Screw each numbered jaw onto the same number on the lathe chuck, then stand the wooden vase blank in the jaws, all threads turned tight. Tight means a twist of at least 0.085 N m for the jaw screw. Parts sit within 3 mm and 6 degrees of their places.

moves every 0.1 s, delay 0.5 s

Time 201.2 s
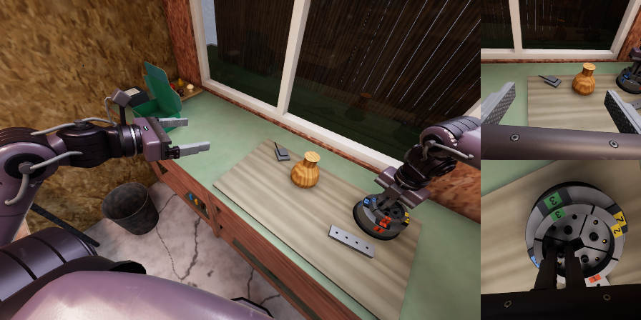C547 R612636326500600500532500405009e616544255 L473574343578531554558496419110e387595252

R501499498500540500500
R500499498500525500500e498500503
R500499498500510500500
hold
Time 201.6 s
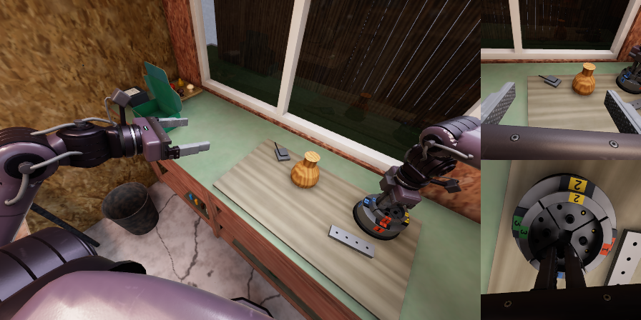C547 R613636326500600500451500413009e616544255 L473574343578531554558496419110e388595252

hold
R500499498500500500510
R500499498500500500504
hold
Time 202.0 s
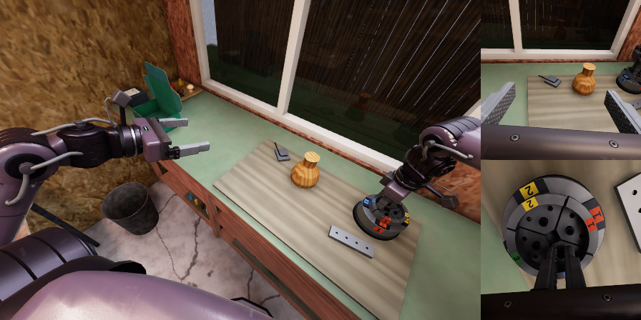C547 R612636326500600500415500447009e616544255 L473575343578531554558496419110e387595252

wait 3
R500498499500497500500
R500494500500485500500
R500491500500472500504
R500490499500459500500
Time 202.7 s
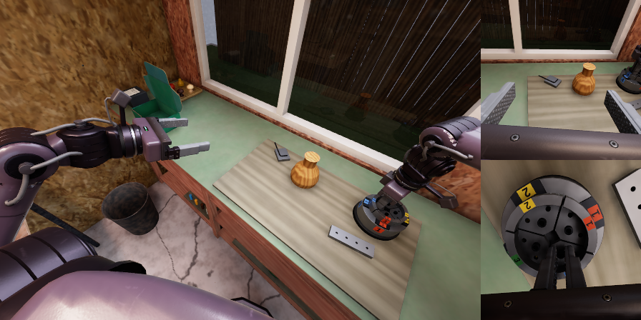C547 R612636326500600500415500448013e616544255 L473575343578531554558496419110e387595252

R500492498500449500500e496487502
R500495499500445500500e495487503
R500497499500445500500e495488503
R500499498501445500500
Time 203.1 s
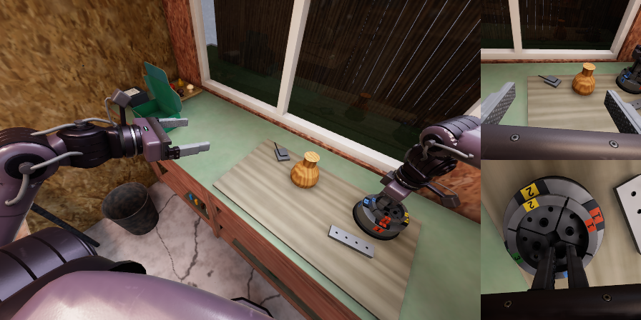C547 R613634326500600500424500435013e616542255 L473575343578531554558496419110e387595252

R501499498501445500500
R501499499500445500500e497498503
R500499499500444500500e499504503
R500500499500444500500
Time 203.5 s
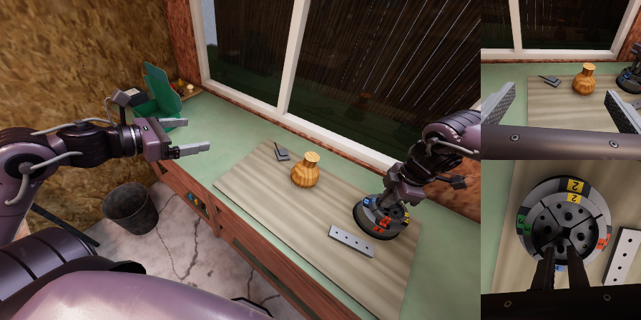C547 R613632326500600500490500400017e614537256 L473575343578531554558496419110e387595252

R501500499500445500500e499500501
R500499499500445500500e500502500
R501499498500445500500
R501500498500445500500e499502502
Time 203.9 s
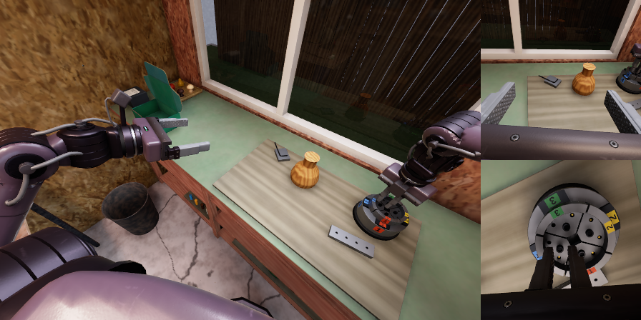C547 R613632326500600500568500427017e614535256 L473575343578531554558496419110e387595252

R500502499500445501500e500505502
R500507499500445501500e499506504
R499511499500447500500e500509503
R498509499500457500500e499508504
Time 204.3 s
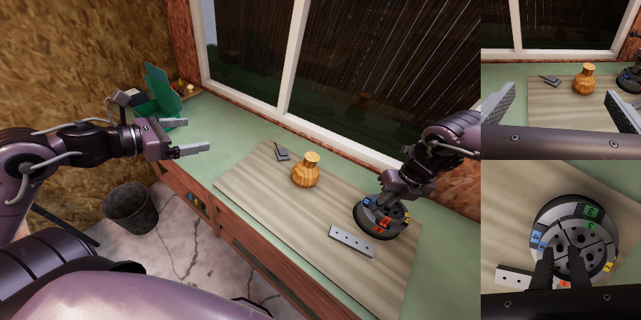C547 R613632326500600500600500502017e613534256 L473575343578531554558496419110e387595252

R498504499500469500484e497500504
R499501499500484500500
R500499499501495500500
hold
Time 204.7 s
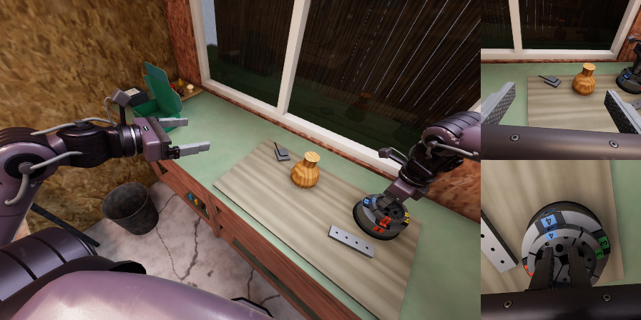C547 R613634326499600500565501576017e614537257 L473575343578531554558496419110e387595252

hold
hold
R500499499500504500500
R500499499500515500500
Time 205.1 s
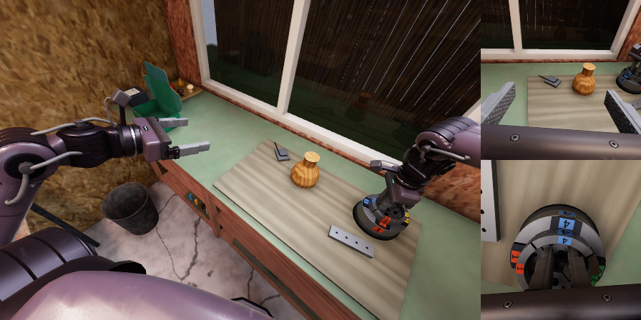C547 R612636326500600499532501595012e613537257 L473575343578531554558496419110e387595252

R500499499500529500500
R500499499500542500500
R500499499500551500500
R500499499500554500500
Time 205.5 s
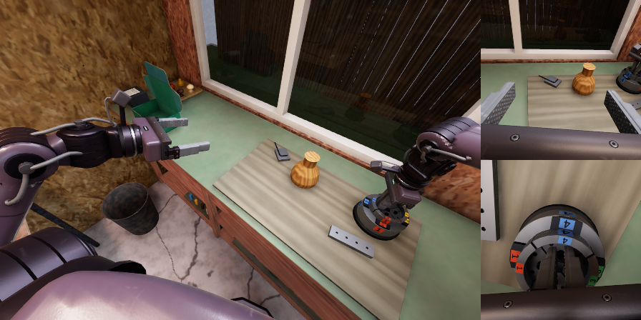C547 R612636326500600500532500595008e614537257 L473575343578531554558496419110e387595252

R500499498500554500500
R500499498500554500500
R500499499500555500500e499503502
R500499499500555500500
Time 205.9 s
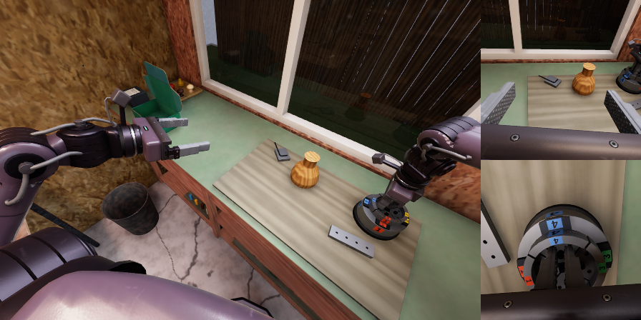C547 R612636326500600500574500567008e614539256 L473575343578531554558496419110e387595252

R500499499500555500500e498499503
R500499499500555500500
R500499499500555500500e498500503
R500499499500554500500e498500503
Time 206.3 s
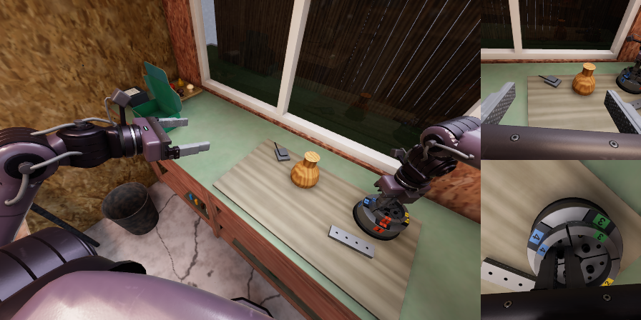C547 R612636326500600500598500480008e616544255 L473575343578531554558496419110e387595252

R500499499500554500500e497498504
R500499499500555500500
R500499499499555500500e498500503
R500499499499555500500e497498504
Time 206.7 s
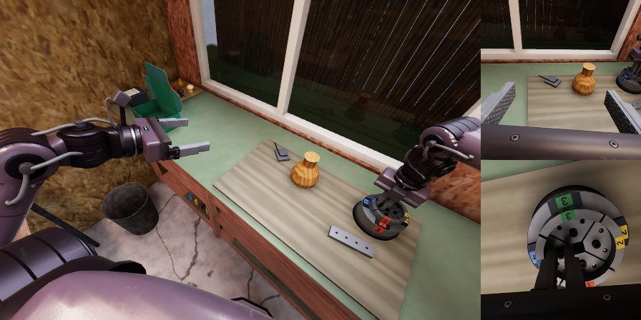C547 R612636326500600501550501414008e616545255 L473575343578531554558496419110e387595252

R500499499500552500500e497497504
R500499499500544500500
R500499499500534500500
R500499499500518500500
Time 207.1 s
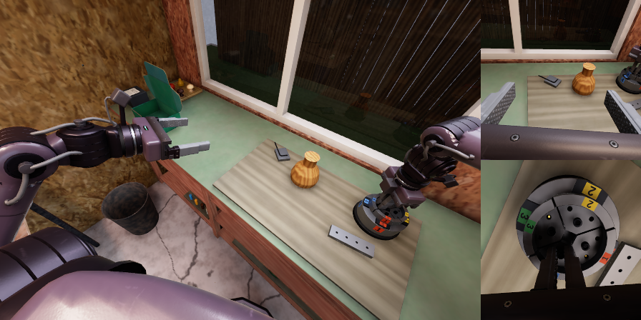C547 R613636326500600501480501402008e616544255 L473574343578531554558496419110e387595253

R500499499500506500500
hold
hold
R500499499500499500510
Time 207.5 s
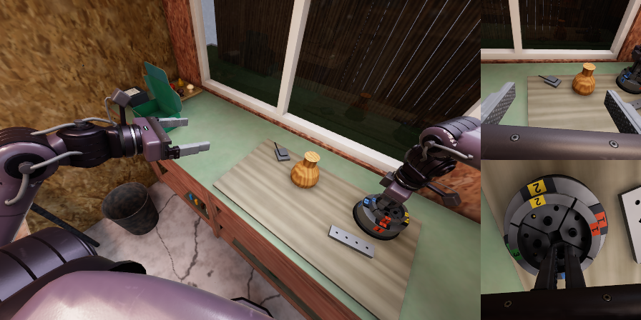C547 R613636326500600500421500439008e616544256 L473575343578531554558496419110e387595252

R500499499500499500505
hold
hold
hold
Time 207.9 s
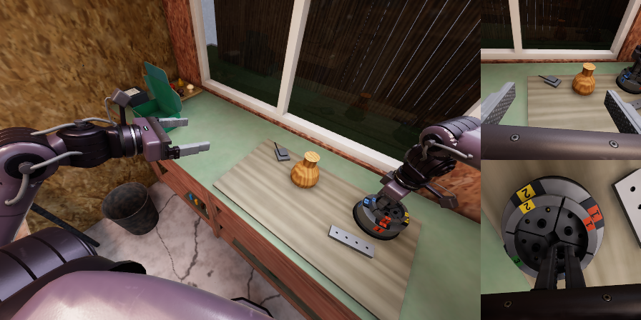C547 R613636326500600500414500448008e616545256 L473575343578531554558496419110e387595252

hold
hold
hold
R500499498500497500500
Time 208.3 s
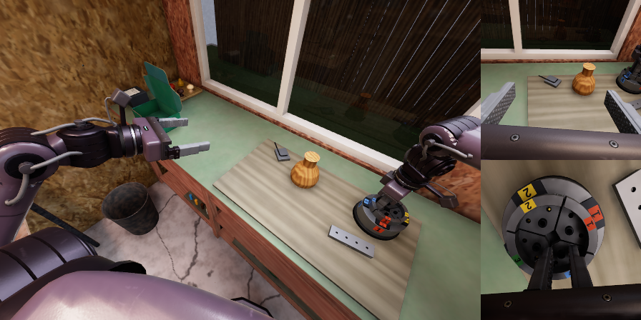C547 R613636326500600500415500448018e616545256 L473575343578531554558496419110e387595252

R500495498500486500500e498492501
R500490499500473500503
R499489499500459500500
R499491499500449500500
R500495499500445500500
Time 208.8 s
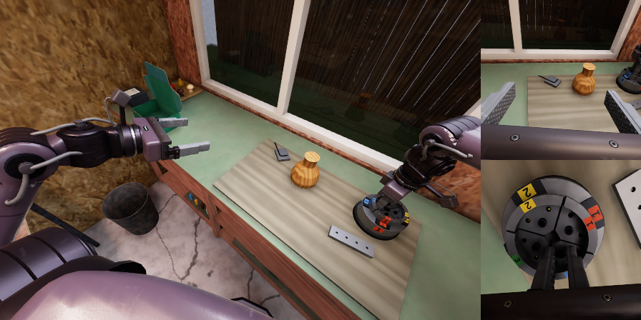C547 R613636326500600500415500448013e616545256 L473575343578531554558496419110e387595252

R501498499500444500500e495488503
R501499499501444500500
R500499499501445500500
R500499498500445500500e497496503
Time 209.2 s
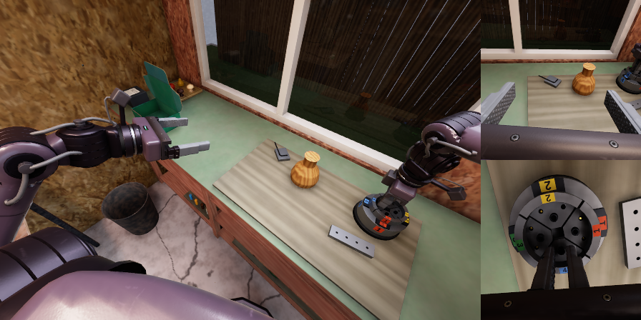C547 R612632326500600500450500413016e615540255 L473574343578531554558496419110e387595252

R501499498500445500500e500502501
R501499499500444500500
R501500499500444500500e499502502
R500499499500444500500
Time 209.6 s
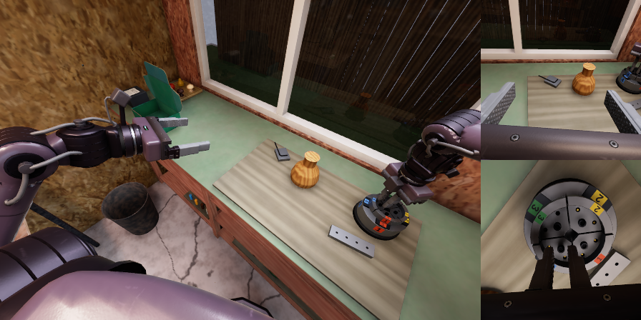C547 R613631326500600500522500402016e614536256 L473574343578531554558496419110e387595252

R501500498500445500500e499502502
R500500499500444501500e499502502
R500502498500445501500e499503503
R499507499500445500500e499506504
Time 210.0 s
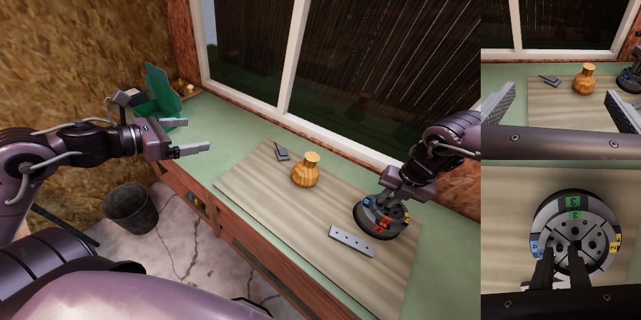C547 R613632326500600500587500451016e614535256 L473575343578531554558496419110e387595252

R499511499500448500500e500511504
R499509499500457500500e499508504
R499504499500469500484
R499501499500483500500
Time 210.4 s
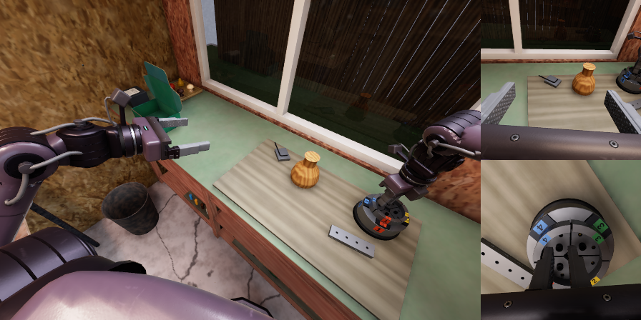C547 R613632326500600500594500534016e614535256 L473574343578531554558496419110e387595252

hold
hold
hold
hold
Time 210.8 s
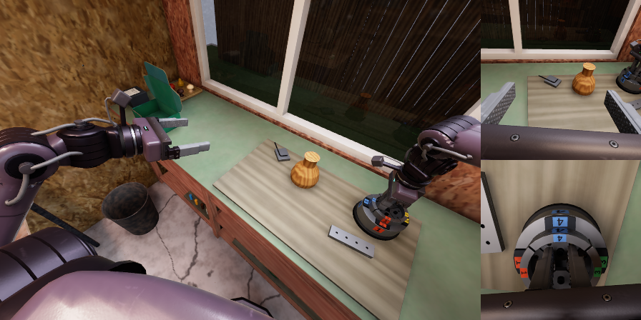C547 R613636326500600499545501589016e614538257 L473575343578531554558496419110e387595252

R500500499500503500500
R500500499500516500500
R500500499501530500500
R500500499501542500500
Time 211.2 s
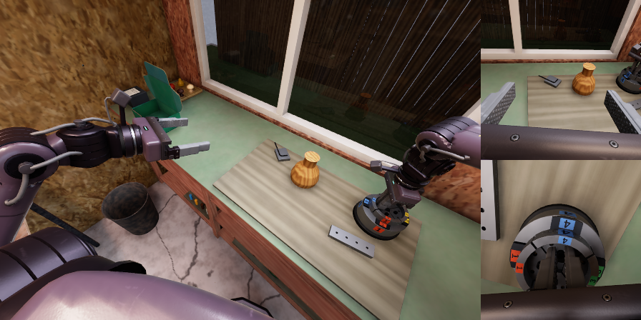C547 R613636326500600499531501595009e613537257 L473574343578531554558496419110e387595252

R500500499500550500500
R500500499500554500500
R500500499500555500500
R500500499500555500500
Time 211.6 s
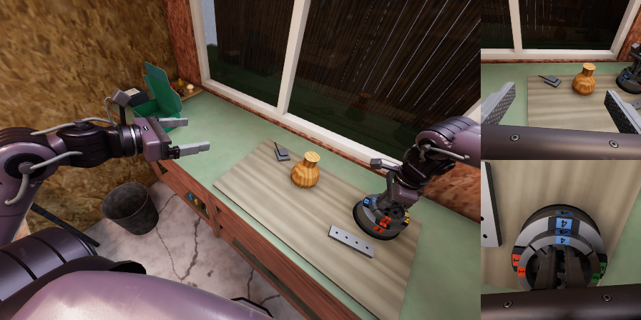C547 R613636326500600499547501588009e614538257 L473574343578531554558496419110e387595252

R500500499500554500500e500501500
R500500499500554500500
R500500499500555500500e499498501
R500500499500555500500
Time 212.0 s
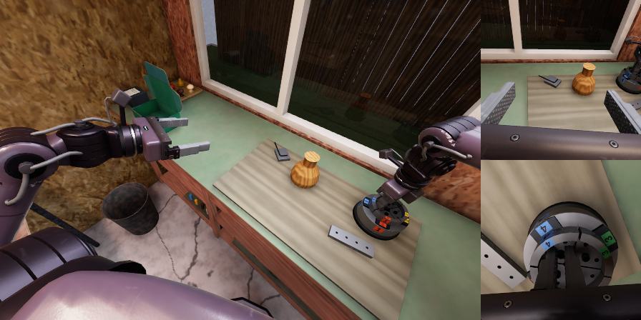C547 R612636326499600500598501521009e616544256 L473574343578531554558496419110e387595252

R500500499500554500500e499502502
R500500499500555500500e498500503
R500500499500555500500e498499503
R500500499499555500500
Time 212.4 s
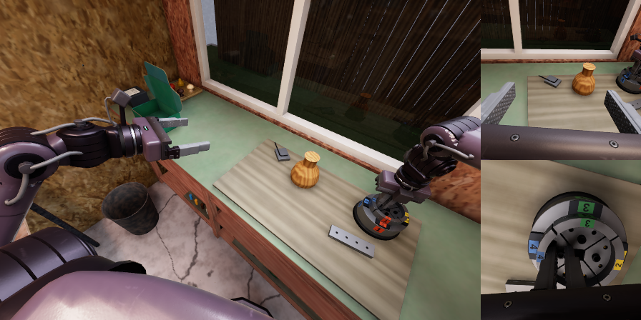C547 R613636326499600500587501451009e616545255 L473574343578531554558496419110e387595253

R500500499499555500500e498501503
R500500499500555500500e498500503
R500500499500552500500e497498504
R500500499500544500500
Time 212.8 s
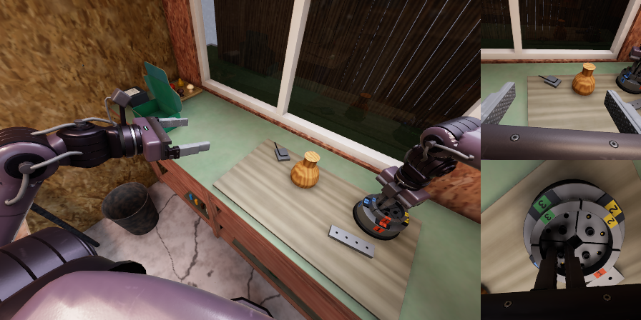C547 R613636326500600501522501402009e616544255 L473574343578531554558496419110e387595253

R500500499500533500500
R500500499500518500500
R500500499500506500500
hold
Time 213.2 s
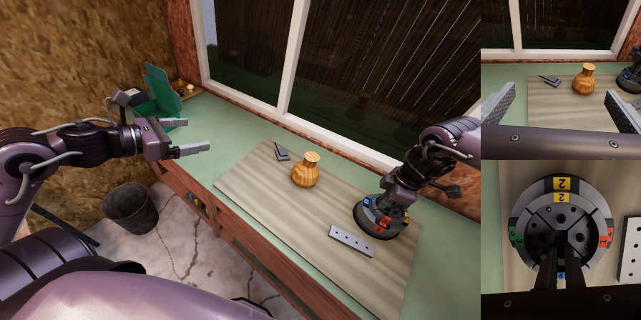C547 R613636326500600500435500424009e616544256 L473574343578531554558496419110e387595253

hold
R500500499500500500510
R500500499500500500505
hold
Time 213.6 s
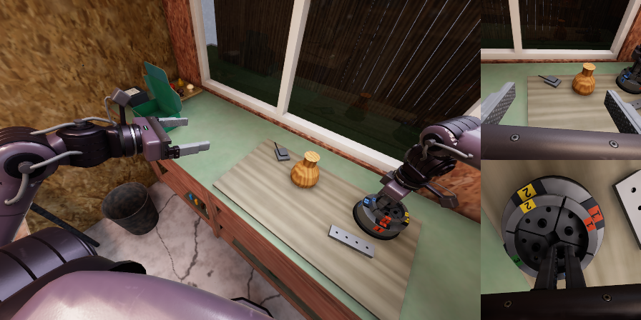C547 R612636326500600500415500448009e616545256 L473574343578531554558496419110e387595253

hold
hold
hold
R500498498500497500500e498494502
R500494498500486500500e497491503
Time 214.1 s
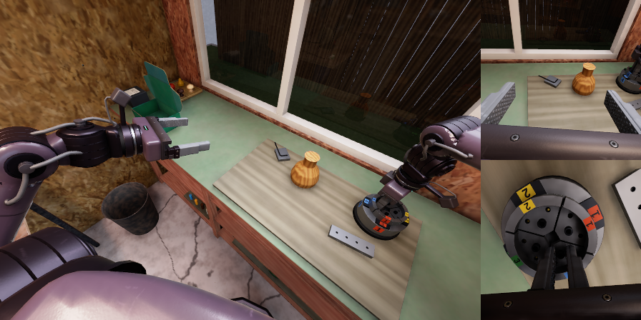C547 R613636326500600500415500448018e616545256 L473574343578531554558496419110e387595253

R500490499500474500503
R500489499500460500500
R500491499500449500500
R500494499501445500500
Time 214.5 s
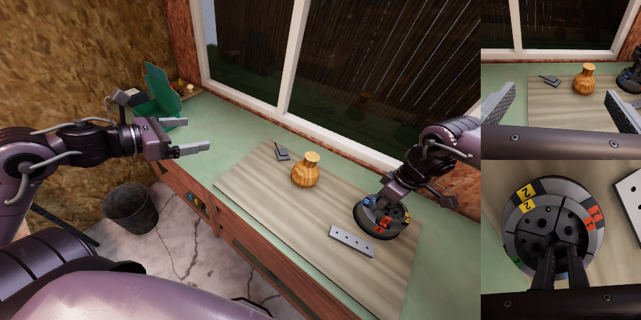C547 R613636326500600500416500446014e616544256 L473574343578531554558496419110e387595252

R500497499501444500500e496488502
R500499499500444500500
R500499499500444500500
R501500498500445500500e498498502
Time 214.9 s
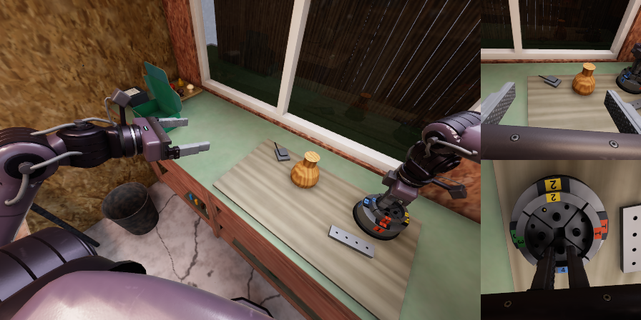C547 R613632326500600500449500414014e616541256 L473575343578531554558496419110e387595252

R501500498500445500500
R501500498500444500500e499500501
R500499499501444500500e500502501
R500499498500445500500
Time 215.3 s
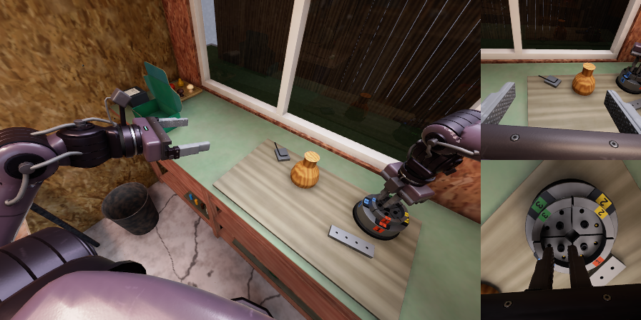C547 R613632326500600500541500409017e614535256 L473575343578531554558496419110e387595252

R501499498500444500500e499502502
R500500499500444501500
R500503499500445501500e499504503
R500506500501446500500e500506503
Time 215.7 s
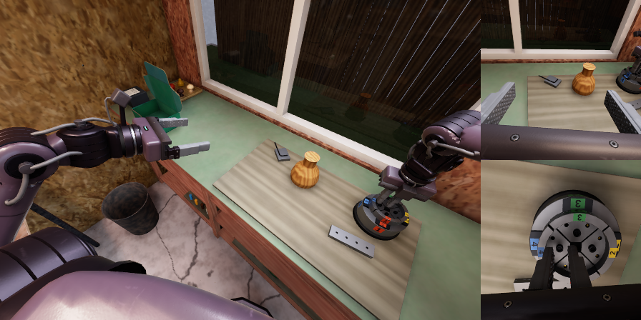C547 R613632326500600500592500461017e614535256 L473575343578531554558496419110e387595252

R499511499500449500500e499507504
R498509499500458500500e498508506
R499504499500470500484e499505503
R500501498500484500500e499502502
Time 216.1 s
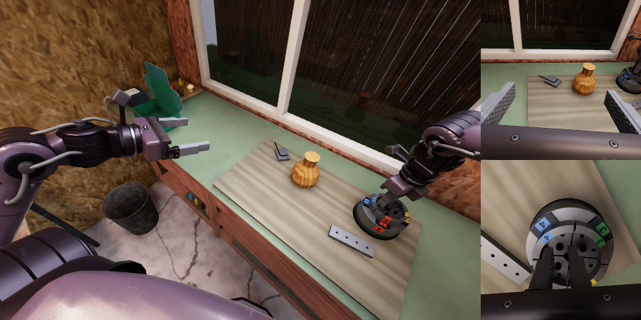C547 R613632326499600500585501552017e614535256 L473574343578531554558496419110e387595253

hold
hold
hold
hold
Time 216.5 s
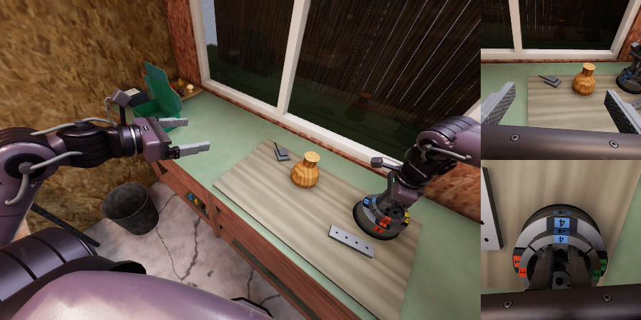C547 R613636326500600500542501591017e614537257 L473575343578531554558496419110e387595252

R499500499500503500500
R499500499500515500500
R499500499500529500500
R499500499500542500500
R500500499500551500500
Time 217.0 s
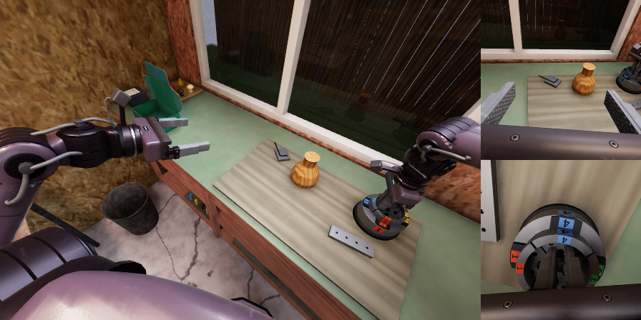C547 R613636326500600500533500594008e614538257 L473575343578531554558496419110e387595252

R500500499500554500500
R500500499500554500500
R500500499500554500500e501507500
R500500499500554500500e500501500
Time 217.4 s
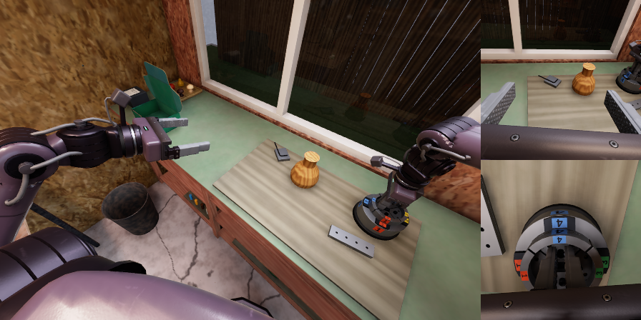C547 R612636326500600500568500573008e615540257 L473575343578531554558496419110e387595252

R500500499500555500500
R500500499500555500500e499502502
R500500499500554500500
R500500499500554500500e498500503
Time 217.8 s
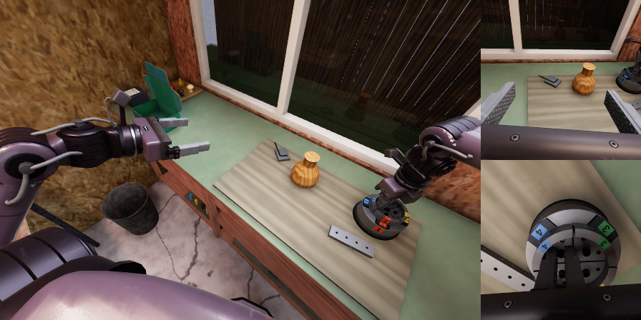C547 R612636326500600500600500500008e616544256 L473575343578531554558496419110e387595252

R501500499500555500500e499499501
R501500499500554500500e497498504
R501500499500554500500
R501500499500555499500e498500503
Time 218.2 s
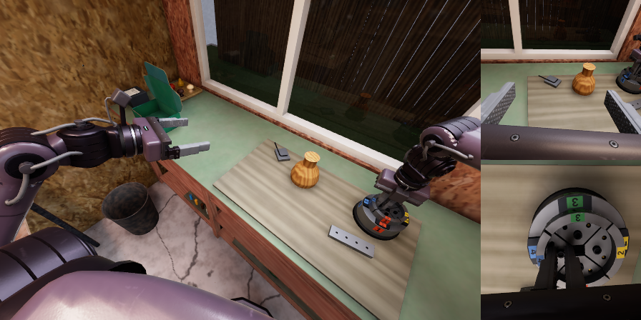C547 R612636326500600500574500433008e616545255 L473575343578531554558496419110e387595252

R501500499500555500500
R501500498500552500500e498499503
R501500498500544500500
R501500498500534500500
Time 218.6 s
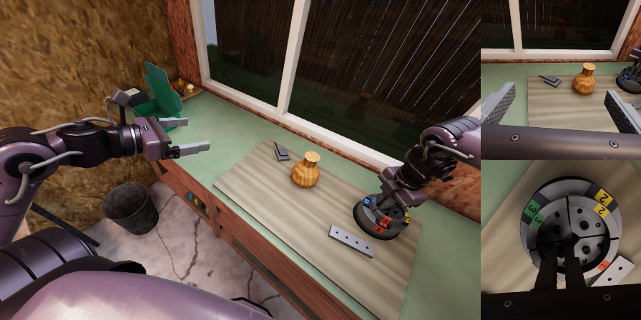C547 R613636326500600500491500400008e616545255 L473574343578531554558496419110e388595253

R500500498500518500500
R500500498500506500500
hold
hold
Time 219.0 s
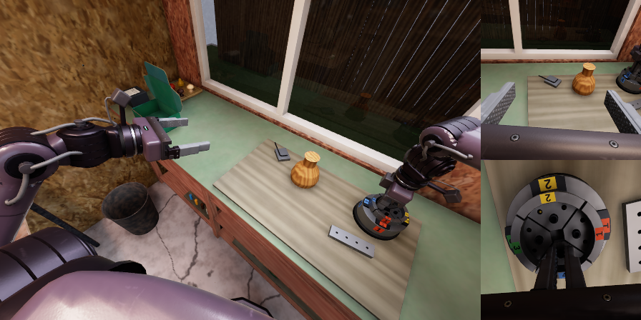C547 R613636326500600500429500429009e616545255 L473575343578531554558496419110e387595252

R500500498500499500510
R501500498500499500504
hold
hold
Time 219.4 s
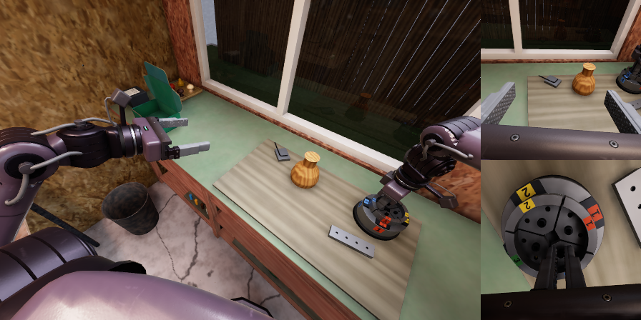C547 R612636326500600500414500448009e616546255 L473575343578531554558496419110e387595252

hold
hold
R499498499500497500500
R499494499500487500500e497492503
R499490499500474500504
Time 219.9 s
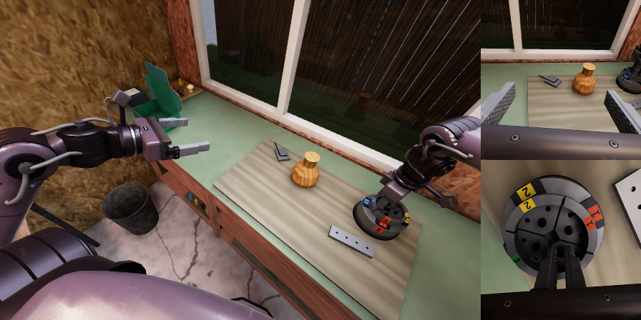C547 R613636326500600500415500448013e616546255 L473575343578531554558496419110e388595252

R500488499500459500500
R500491499501449500500
R500495499501445500500
R501498499500444500500e495488503
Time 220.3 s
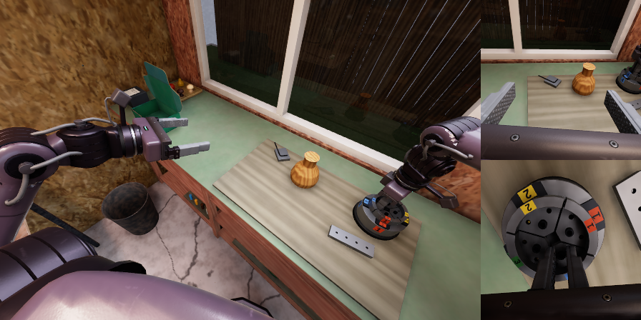C547 R613636326500600500416500446013e616546255 L473575343578531554558496419110e387595252

R500498499500444500500
R500498499500445500500
R500499498500445500500
R500500499501444500500e498497502
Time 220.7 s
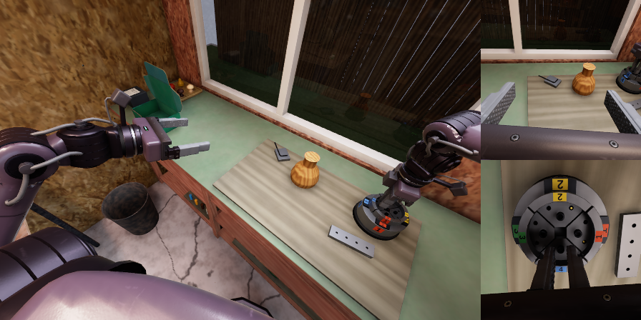C547 R613632326500600500458500409017e616541255 L473575343578531554558496419110e387595252

R501500499501444500500e500502501
R501499498500445500500e499503503
R501499498500444500500
R500500499500444500500e499502502
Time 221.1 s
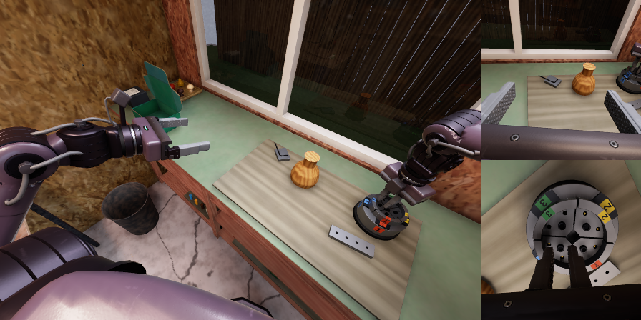C547 R613631326500600500541500409017e614536256 L473574343578531554558496419110e387595252

R500500499500445500500
R500502498500445501500e499504503
R499507499500446501500e500508503
R499511499500449500500e500509503
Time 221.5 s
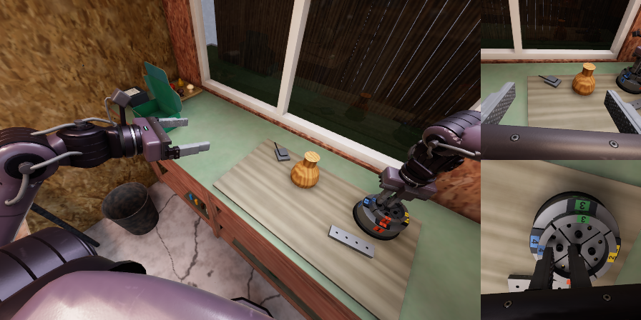C547 R613632326500600500595500470017e614535256 L473575343578531554558496419110e387595252

R499509499501458500500e498503504
R499504500501469500483
R499501499500484500500
R499499499500495500500
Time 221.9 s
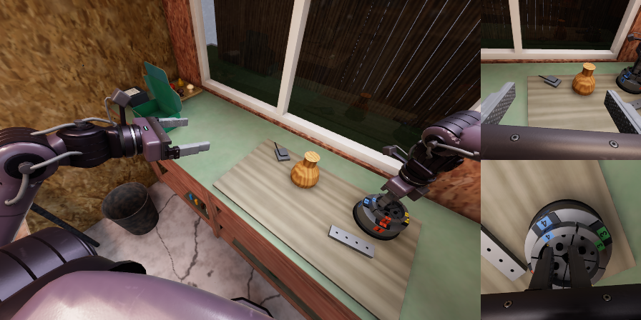C547 R613632326499600500580501560017e614536256 L473574343578531554558496419110e387595252

hold
hold
hold
R500499499500504500500
